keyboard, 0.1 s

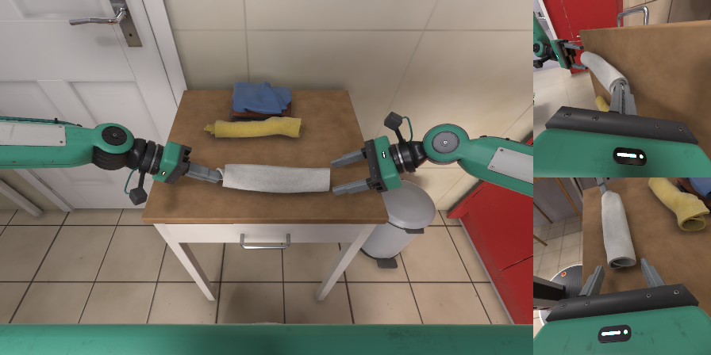R 162 467 366, -82 56 8, 10 0 99, 68. L -122 470 368, 84 54 8, -55 81 22, 2. Base. Head 0 52. Camera 1299, 0 79 61, 100 0 0

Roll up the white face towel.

R> a5 f1 L> x2
